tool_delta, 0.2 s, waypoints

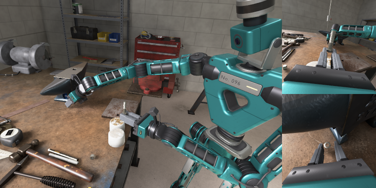R -356 490 790, -63 71 31, 45 0 89, 35. L -43 404 569, -85 -3 52, 52 3 85, 17. Camera 518, 3 46 89, 100 -6 0

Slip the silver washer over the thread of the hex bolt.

R508494515504500496500 L500500500500500500483
